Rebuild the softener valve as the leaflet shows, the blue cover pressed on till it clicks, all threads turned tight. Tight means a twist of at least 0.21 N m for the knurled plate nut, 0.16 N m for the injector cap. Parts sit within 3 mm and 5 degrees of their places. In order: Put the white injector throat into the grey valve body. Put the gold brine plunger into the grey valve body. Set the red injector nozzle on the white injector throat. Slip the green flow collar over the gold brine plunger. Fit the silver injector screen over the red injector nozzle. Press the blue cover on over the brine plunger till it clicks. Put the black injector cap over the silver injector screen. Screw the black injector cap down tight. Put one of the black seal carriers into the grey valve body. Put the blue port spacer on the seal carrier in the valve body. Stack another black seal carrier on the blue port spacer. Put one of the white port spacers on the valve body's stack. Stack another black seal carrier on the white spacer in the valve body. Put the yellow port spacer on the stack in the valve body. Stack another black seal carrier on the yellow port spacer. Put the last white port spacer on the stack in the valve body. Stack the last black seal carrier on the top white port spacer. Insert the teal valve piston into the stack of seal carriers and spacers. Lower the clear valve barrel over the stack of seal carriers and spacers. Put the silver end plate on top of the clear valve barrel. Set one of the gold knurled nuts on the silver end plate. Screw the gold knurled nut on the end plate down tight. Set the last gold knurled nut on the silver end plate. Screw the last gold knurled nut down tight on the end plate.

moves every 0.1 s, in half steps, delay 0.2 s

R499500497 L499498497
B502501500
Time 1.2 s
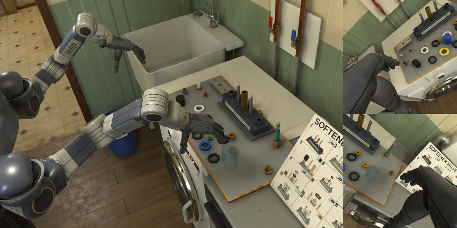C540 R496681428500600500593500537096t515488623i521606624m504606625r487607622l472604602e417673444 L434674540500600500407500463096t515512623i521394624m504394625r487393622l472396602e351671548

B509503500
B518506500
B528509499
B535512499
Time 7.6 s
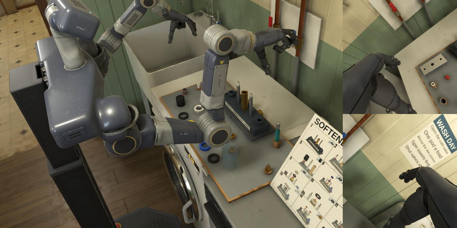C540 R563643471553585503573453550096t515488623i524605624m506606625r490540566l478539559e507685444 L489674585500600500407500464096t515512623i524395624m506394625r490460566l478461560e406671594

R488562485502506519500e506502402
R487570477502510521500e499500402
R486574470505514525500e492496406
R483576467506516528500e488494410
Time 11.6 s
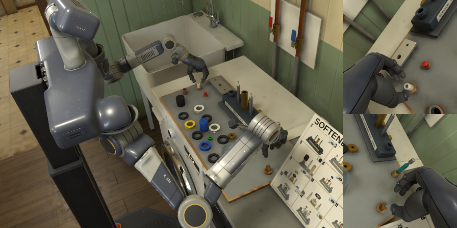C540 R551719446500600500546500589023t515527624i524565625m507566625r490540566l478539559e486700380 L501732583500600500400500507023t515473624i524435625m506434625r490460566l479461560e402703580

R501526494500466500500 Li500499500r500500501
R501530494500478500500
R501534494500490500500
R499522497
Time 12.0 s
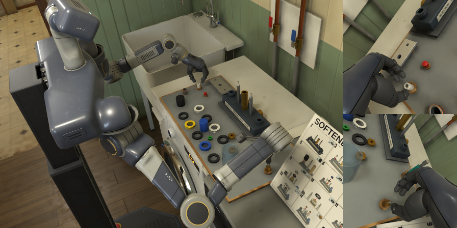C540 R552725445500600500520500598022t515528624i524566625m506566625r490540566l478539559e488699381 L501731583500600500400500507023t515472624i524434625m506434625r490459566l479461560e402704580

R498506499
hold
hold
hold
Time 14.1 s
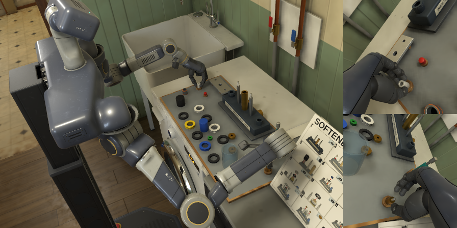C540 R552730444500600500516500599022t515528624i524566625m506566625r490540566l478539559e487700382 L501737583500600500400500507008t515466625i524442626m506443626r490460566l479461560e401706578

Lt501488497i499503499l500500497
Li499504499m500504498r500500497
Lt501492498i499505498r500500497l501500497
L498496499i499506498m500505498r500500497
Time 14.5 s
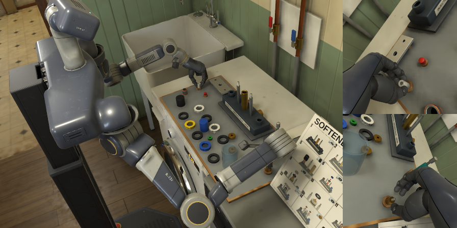C540 R552730444500600500516500599022t515528624i524566625m506566625r490540566l478539559e487700382 L501737583500600500400500507007t515464624i524442626m506443625r490460564l479461558e401706578

L498482499r500500497l501499498
L502466496r500500497l500500498
L514458482e520476517
L529456465r499499497l500500498e536472518
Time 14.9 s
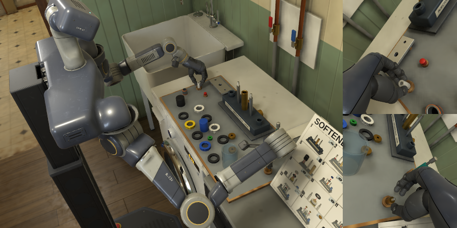C540 R552730444500600500516500599022t515528624i524566625m506566625r490540566l478539559e487700382 L501734583500600500400500507007t515464624i524442626m506443625r491460560l479460555e401706578

L547460448e553474514
L558466435e567476510
L564468429r500499499l500499499e572474504
L564470429e575474498
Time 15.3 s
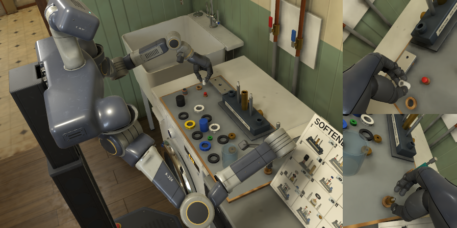C540 R552730444500600500516500599022t515528624i524566625m506566625r490540566l478539559e487700382 L509726574500600500400500507007t515464624i524443626m506444625r490459558l479460553e408701582

L564470429e578472493
L563472431r500499499l500499499
L560474432
L556480435
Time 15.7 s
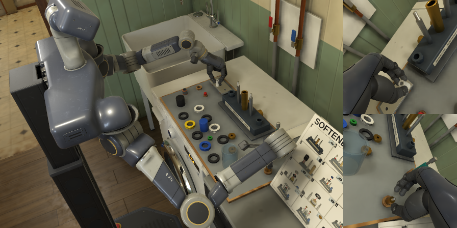C540 R552730444500600500516500599022t515528624i524566625m506566625r490540566l478539559e487700382 L524720559500600500400500507007t515464624i524443626m506444625r490458557l478459552e424695582

L544496450
L526512471
L508512488
L499506497
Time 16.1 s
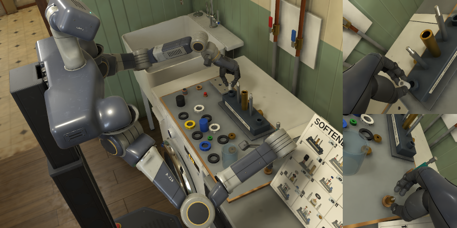C540 R552730444500600500516500599022t515528624i524566625m506566625r490540566l478539559e487700382 L535717547500600500400500507007t515464624i524443626m506444625r490458556l478458551e439690577

L497500501
hold
hold
L495500502497500496500
L492502503496500495500
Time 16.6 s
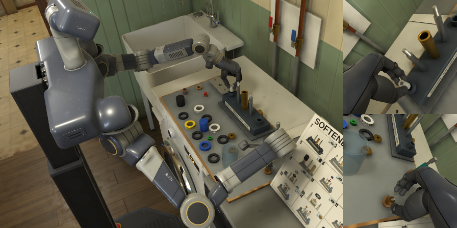C540 R552730444500600500516500599022t515528624i524566625m506566625r490540566l478539559e487700382 L536719546500600500400500507007t515464624i524443626m506444625r490458556l478458551e440691576

L492506503
L496510500498500499500e497502501
L498512499e497500501
L499512502
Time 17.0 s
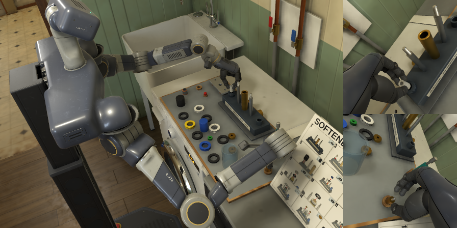C540 R552730444500600500516500599022t515528624i524566625m506566625r490540566l478539559e487700382 L535719546502600498400502507007t515464624i524443626m506444625r490458556l478458551e438693576

hold
hold
hold
R496514500 L496506498
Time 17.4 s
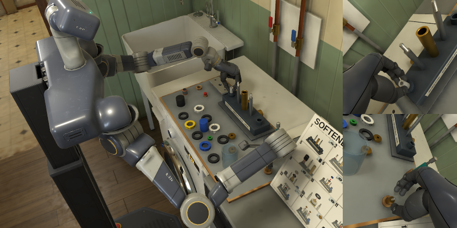C540 R552730444500600500516500599022t515528624i524566625m506566625r490540566l478539559e487700382 L535722546502600498400502507007t515464624i524443626m506444625r490458556l478458551e437693576

R495528502t500504500i500496500m500495500 L496512498t500494498i499504499m500503499
R497530501t500505500i500495500 L498510499t500498500i500501500m500501500
R497522501501498498500i500495500m500494500 L499504502t500501500i500499500m500499500
R497510501t500504500i500495500m500494500 Lt500502500i500498500m500498500
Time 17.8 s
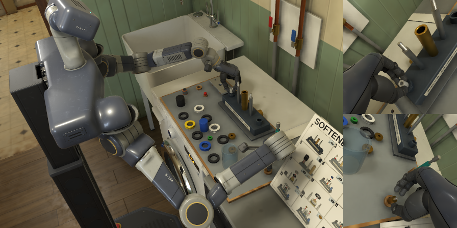C540 R552734444500600500516500599021t515529624i524565625m507565626r490540566l478539559e486702382 L535723546502600498400502507007t515465624i524442626m506443625r490458556l478458551e437694576

R498502499t500504500i500495500m500494500 L496496500t500503500i500496500m500496500
Rt500502500i500495500m500499500 L495476502t500504500i500495500m500495500
Rt500499500i500494500 L487458507t500503500r500502502l500501502
Rt500504499i500499499m500497498 L459472526t500503500i500496500m500495500r500502506l500501503
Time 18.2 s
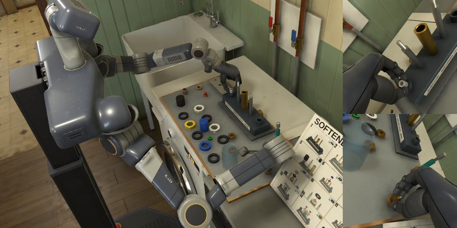C540 R552737444500600501515499599010t515533625i524559626m507558626r490540566l478539559e485703383 L535724546502600498400502507012t515467625i524440626m506441626r490458556l478458551e437694576

Rt500509498i499498499m499494498r500500498l501500498 L431498547502500501500m500497500l501503504e437514526
Rr500500497 L415518560l501501505
Rt500508498i499498499m500496499l501500497 L413528559501500503500r500500502l500500503
Rt500506498i499497499r500500497 L417536556503500504500r500500502l500500503
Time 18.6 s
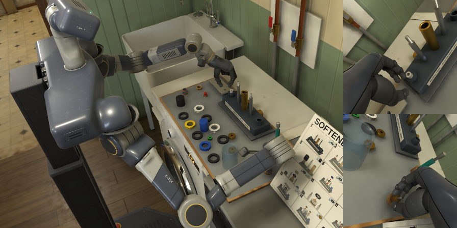C540 R552737444500600501515499599008t515533625i524557625m506557625r490540566l479539559e485703383 L527719552502600499400502507020t515471625i524435626m506436625r490460561l478460554e430694580

R498496499m500495498r500500497l500500498 L427540550r500500502
R498484499r500500497l500500498 L452546532r500500502e446526490
R498470504 L477546513r500500502l501500501e472518490
R500456518500504500500t500507498m500496498r500501498l500501498 L493530505r500500502
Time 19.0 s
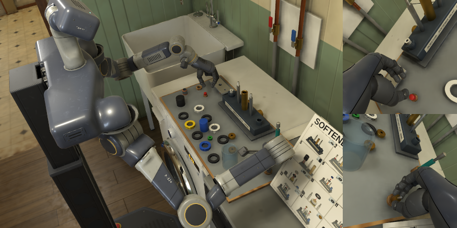C540 R552737444500600500515499599008t515534625i524558626m507557626r490540562l479540556e485703383 L510727564501600500400501507021t515471625i524435626m506435625r490460564l478461558e411702580

R500448534499510502500e525474504 L497510501l500500501
R501452559500520500500e528478512
R502462584500530500500r499501499
R502468600500536500500
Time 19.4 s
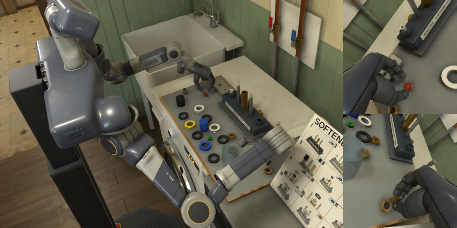C540 R552728448500600500519500598008t515534624i523557626m506557626r490541559l479540554e489700383 L507733566500600500400500507021t515471625i524435626m506435625r490460566l479461559e407705578

R502470605500538500500
R504472606501538498500t500508498r500501499
R505472604501536498500i500496498m500495498l500500499e546474560
R503476598500536500500t500509497r500501498l500501499e544470563
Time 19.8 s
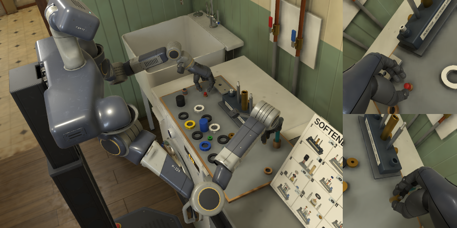C540 R553721468499600500542500591008t515534624i523557626m506557626r490542559l478541553e496697391 L507733566500600500400500507021t515471625i524435626m506435625r490460566l478461560e407705578

R502482589500536500500l500501498e536474566
R499498567501526498500i499497499
R500514543501512498500r500501499
R500514518
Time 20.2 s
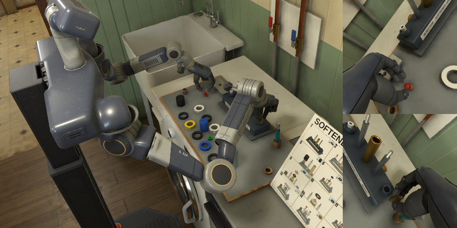C540 R555716490500600499565501576007t515534624i524557625m507557626r490543557l478541552e505691404 L507733566500600500400500507021t515471625i524435626m506435625r490460566l478461560e407705578

R499504502502502501500
hold
hold
R498502499497500496500
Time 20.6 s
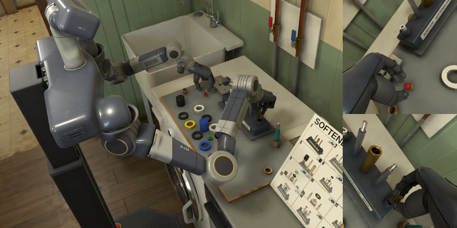C540 R555718496500600500569500572008t515534624i524557625m507557626r490543556l478542551e506691409 L507733566500600500400500507021t515471625i524435626m506435625r490460566l478461560e407705578

R498508499494500495500
R498510499
R498510499
R499512497
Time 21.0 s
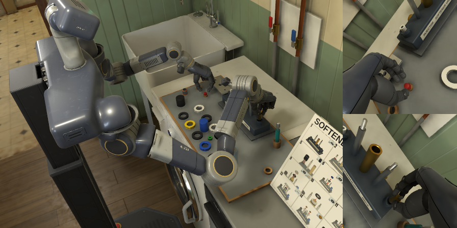C540 R555719496502600498570500572008t515534624i524557625m507557626r490543556l478542551e506692409 L507733566500600500400500507021t515471625i524435626m506435625r490460566l478461560e407705578

R497512496
R499508497
hold
R498498499
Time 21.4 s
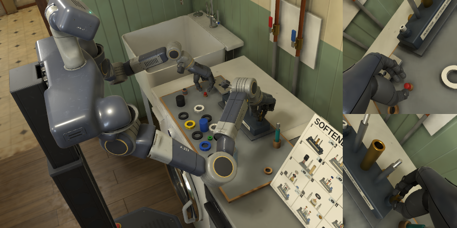C540 R555722495502600497570501572008t515534624i524557625m507557626r490543556l478542551e505693409 L507733566500600500400500507021t515471625i524435626m506435625r490460566l478461560e407705578

hold
L498502499
R498504499 L500512500
R498508499t500507498i499497499m499496498 L499524502t500494500i500506500m500505500
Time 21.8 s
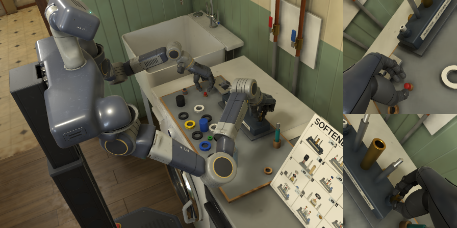C540 R555723496502600497569501572008t515534624i524557625m507557626r490543556l478542551e505693409 L507733566500600500400500507021t515471625i524435626m506435625r490460566l478461560e407705578

R498508499t500502500i500499500m500498500 L498526499i500507500
Rt500499500i500501500m500501500 L498520499t500494500i500507500m500506500
Rt500498500i500502500m500502500 L498510499t500494499i499507499m500506499
R496496498t500497500i500504500m500504500 Lt500494500i500507500m500506500
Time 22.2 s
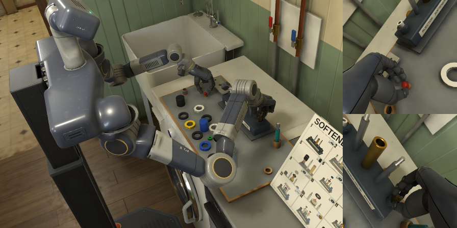C540 R555724496502600497569501572008t515534624i524558625m506557626r490543556l478542551e505694409 L507738566500600500400500507014t515467625i524439626m506439626r490460566l478461560e406707577

R496474498t500496500i500505500m500505500 Lt500498499i500503499m500501499
R496452498t500497500i500503500m500503500 Lt501494498i499503499m500502499r500500499l501500499
R485452499500508500500t500496500i500506500m500507499r500498504l501498502e514474503 Lt501489496i498503498m500504498r500500497l501500497
R470466498500520500500m500505499r500499504l501497503 Lm500504498
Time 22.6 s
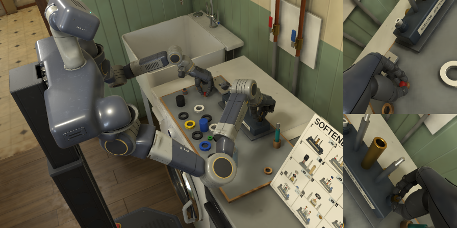C540 R555722495502600497570501572015t515530625i524561625m507561626r490543556l478542551e505693409 L507739567501600500400500507007t515465625i525444627m506443626r490460566l478461560e406708576

R457490496500528500500r500499505l500498505 Li499505498m500505498r500500497
R445512497500534500500r500500502l500499504 L498496499r500500497l501500497
R442522499500538500500r500500502 L498484499
R443524497502538501500r500500502l501500502 L502470496r500500497
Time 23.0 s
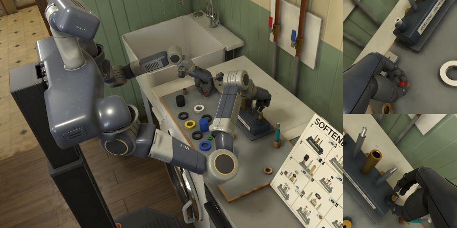C540 R549715495502600497578500563025t515527624i524567625m507567625r490542560l479539554e506691409 L507739567500600500400500507006t515464624i524444626m506442625r490460563l479461557e406708576

R443524497502538501500 L514458487r500500497l500500498
R441524497500538500500r500500502l501500502e491522522 L528450476
R441524497500536500500e492518528 L548450464
R441524497502536501500e491520531 L560452454r499499498l500499499
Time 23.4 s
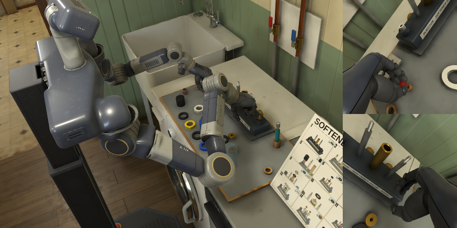C540 R537720495501600498592500538025t515527625i524567625m507568625r490542563l479539558e504697412 L508733566500600500400500507006t515464624i524444626m507442625r491460560l479461554e408705578

R443524497502538501500r500499501l500500501 L564454450
R443524497500538500500 L566456451e582456497
R441524497500538500500r500499501 L566458451r500499499l500499499e579456491
R440524498502538501500r500499501e488514537 L561466452e574462484
